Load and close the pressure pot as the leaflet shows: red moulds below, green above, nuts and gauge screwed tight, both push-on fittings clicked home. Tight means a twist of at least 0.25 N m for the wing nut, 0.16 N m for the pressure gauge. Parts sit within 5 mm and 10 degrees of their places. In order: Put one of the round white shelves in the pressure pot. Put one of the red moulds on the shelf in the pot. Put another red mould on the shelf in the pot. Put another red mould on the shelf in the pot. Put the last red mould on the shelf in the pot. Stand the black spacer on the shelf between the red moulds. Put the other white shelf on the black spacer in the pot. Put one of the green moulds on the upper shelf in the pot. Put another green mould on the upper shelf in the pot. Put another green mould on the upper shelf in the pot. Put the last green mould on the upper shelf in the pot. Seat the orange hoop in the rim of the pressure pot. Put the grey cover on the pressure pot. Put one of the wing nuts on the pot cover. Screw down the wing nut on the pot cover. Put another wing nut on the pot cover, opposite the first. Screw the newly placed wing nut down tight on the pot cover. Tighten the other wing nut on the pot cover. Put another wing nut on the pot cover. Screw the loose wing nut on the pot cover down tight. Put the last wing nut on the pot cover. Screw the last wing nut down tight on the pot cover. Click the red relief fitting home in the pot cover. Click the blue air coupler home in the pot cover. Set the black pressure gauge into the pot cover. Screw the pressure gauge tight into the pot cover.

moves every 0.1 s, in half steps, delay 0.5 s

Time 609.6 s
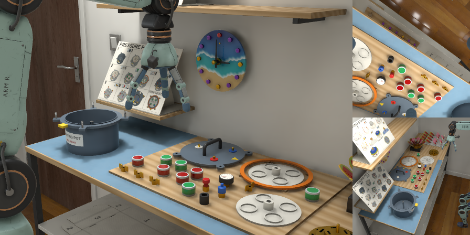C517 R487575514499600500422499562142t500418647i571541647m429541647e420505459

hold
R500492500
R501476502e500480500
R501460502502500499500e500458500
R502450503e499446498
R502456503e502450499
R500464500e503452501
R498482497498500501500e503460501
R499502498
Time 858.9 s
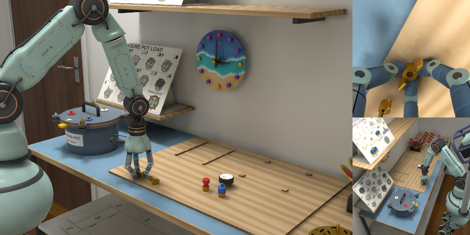C517 R465663599500600500568500573013t500483646i512507646m489506645e432521585

R452414541498430501500t500516492i482486487m518492489
R441426550498428501500
R434442558498426501500m517492490
R431456560500426500500
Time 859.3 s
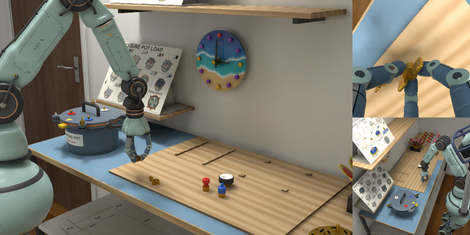C517 R463646601500600500548500588013t500483646i512507646m489506645e423511581

R429470561500428500500
R431478560498430501500
R430482563498428501500
R430484563499426503500
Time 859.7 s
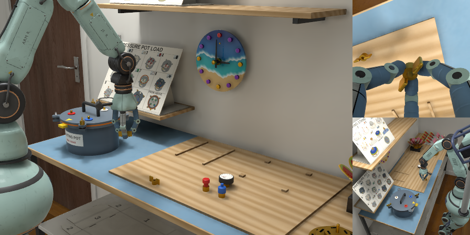C517 R452628610501600499498501600013t500483646i512507646m490506645e406500578

R431486560499428503500
R431486560499426503500
R431486560499428503500
R431486560500428500500
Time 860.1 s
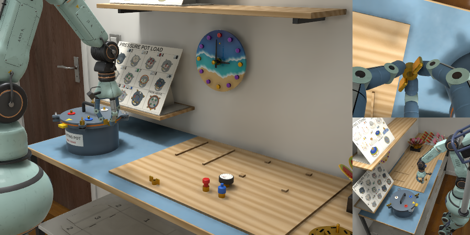C517 R436622623502600499445502584013t500483646i512507646m490506645e396497578

R431486560500428500500
R428486564499428503500
R427486562499430503500
R426486565498428501500
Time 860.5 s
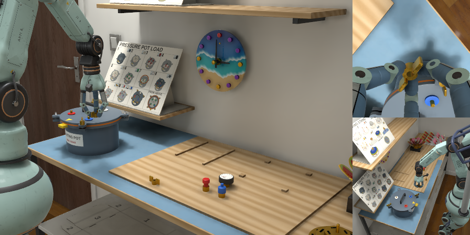C517 R421618637502600498409502542013t500483646i512507646m490506645e390496581

R421486568498426501500
R418490570499428503500
R417496572499432503500
R419504571499434503500
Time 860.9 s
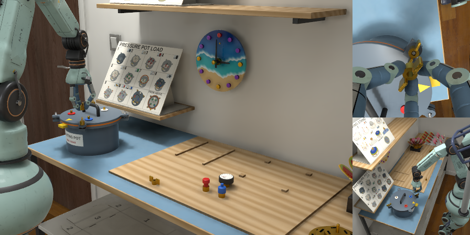C517 R405615650502600498401502489013t500483646i512507646m490506645e386497585

R431522560499444503500
R446536547501456502500
R467538528500470500500t501516492i482486487m516493491
R488530511500482500500
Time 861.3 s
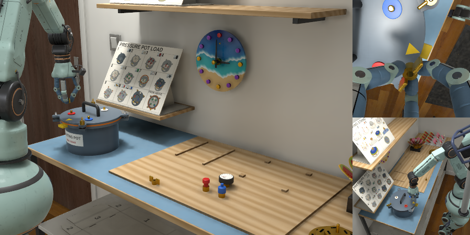C517 R388613665502600498421501438013t500483646i512507646m490506645e381500593

R498516504
hold
R502500499
hold
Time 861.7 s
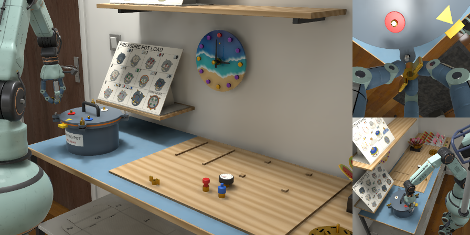C517 R374618677502600498451499413013t500483646i512507646m490506645e376506605

hold
hold
R499512498502500499500
R496526498503500498500
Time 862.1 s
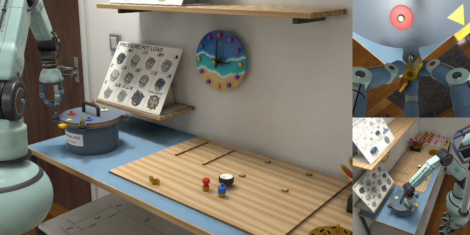C517 R373621678502600498456499410013t500483646i512507646m490506645e375508608

R496526498
R497520499500504500500
R500516500500522500500
R501512502500542500500
R499508503500558500500
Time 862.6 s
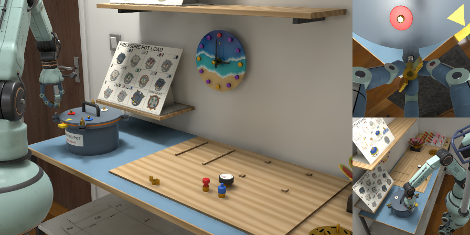C517 R373622678503600499455500410013t500483646i512507646m490506645e375508608

R499512503500568500500t501516492m515492492
R499514503500570500500
R498516501500564500500
R500518500498546501500t501515492i480488487m514489491
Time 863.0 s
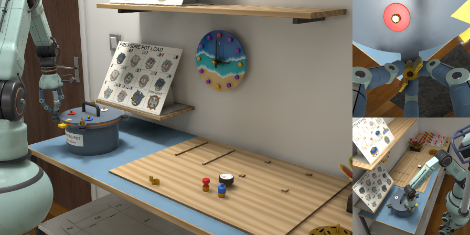C517 R373627677503600499449501414013t500484646i512507646m490507645e375510610

R500520500498534501500
R498520501498542501500t500514493i480491488m517487487
R499516503501558502500
R499516503501568502500
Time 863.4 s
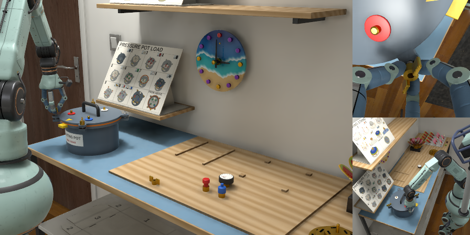C517 R373627678503600498416502446013t500484646i514505646m491508646e375511611

R499514503498566501500
R501514502498542501500
hold
hold
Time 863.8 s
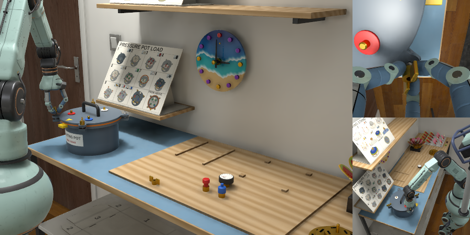C517 R373628678502600497403502477013t500484645i512503644m490509646e375511612

R500512500499490503500
R500508500499478503500
R500504500501468502500
R500502500501464502500
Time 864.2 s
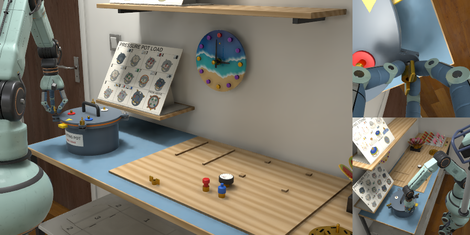C517 R373628679501600497402502518012t500483646i512504644m491509645e375512612

R498498501501462502500
R499496503501462502500
R501494502501462502500
R500492500501462502500t500511495i487496494m513492492
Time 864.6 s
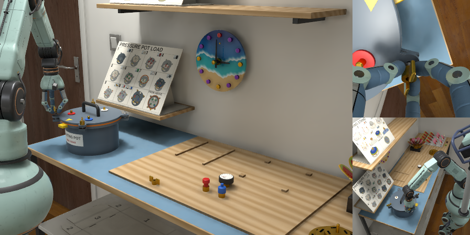C517 R373628679501600497401501512013t500483645i512504644m490509646e375512612

R499492498503464501500
R500494500502464499500i487495494
R500494500500464500500
R500494500500462500500
